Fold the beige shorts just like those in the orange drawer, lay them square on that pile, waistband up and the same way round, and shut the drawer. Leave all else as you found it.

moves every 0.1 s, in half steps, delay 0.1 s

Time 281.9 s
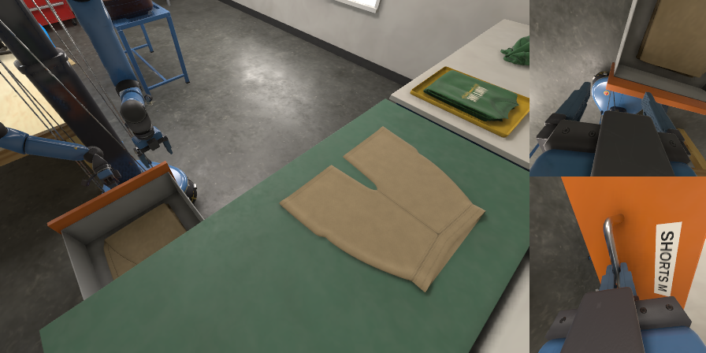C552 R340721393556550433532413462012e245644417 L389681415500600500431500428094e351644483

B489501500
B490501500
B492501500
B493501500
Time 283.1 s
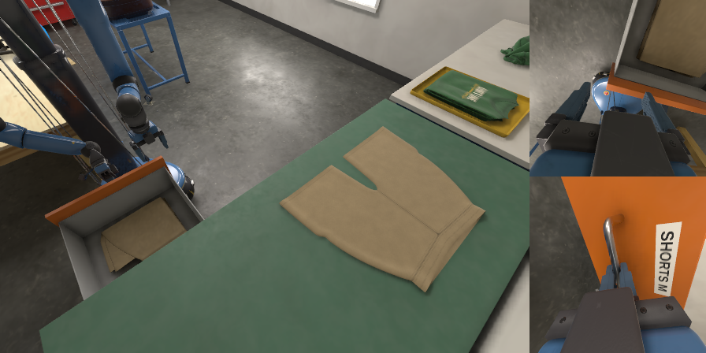C552 R334721400556550433532413462012e239644423 L383681422500600500431500428094e346644489

hold
R500500500500500500500
hold
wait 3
R500500500500500500533 L502496497498500499500
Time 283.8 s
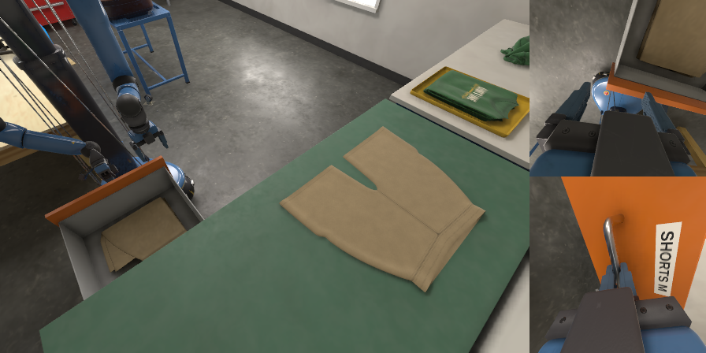C552 R334721400556550433532413462012e239644424 L383681422500600500431500428094e346644489

L505492497
L507492495497502498500
L507492495495502496500
L507490495
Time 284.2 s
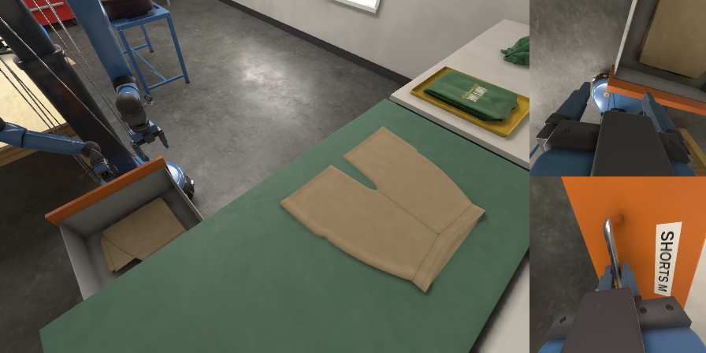C552 R334721400556550434532413462032e239644424 L384680421502600497430499429094e346644489

R499498502 L509488495498502496500
R491492511506500505500 L511488493497502495500
R484486520513500510500 L509490492495502496500
R482482524516500512500 L509488492495502496500
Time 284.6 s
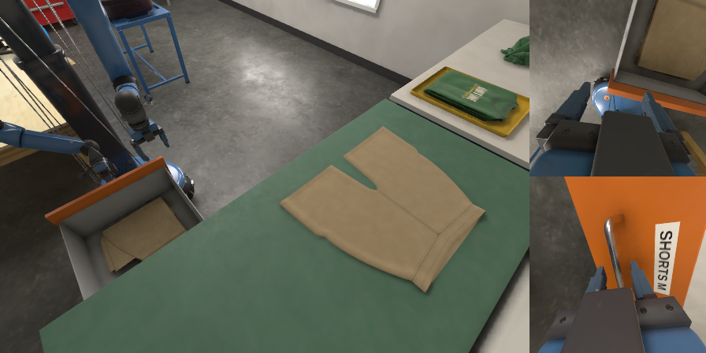C552 R332720402554555436535416458045e237643422 L386677420505600495429500430094e346644488

R481480521516500512500 L511486493495502496500
R485474513517500514500 L511486493495502496500
R488470506518500516500 L509488492495502496500
R489464501518500516500 L509488492495502493500
